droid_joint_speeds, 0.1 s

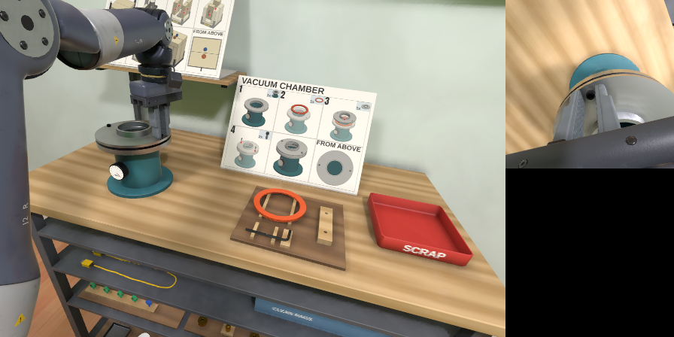R joints 5 30 56 0 94 112, 549 -47 161, -1 0 -100, -89 46 1, 16. Torso joints 326. Base. Camera -45 -267 405, 88 -2 -48, 2 -100 8

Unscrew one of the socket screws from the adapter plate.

[-0.01, 0.00, 0.01, 0.00, -0.01, -0.21, 0.85, 0.000, 0.000, 0.000, 0.00]
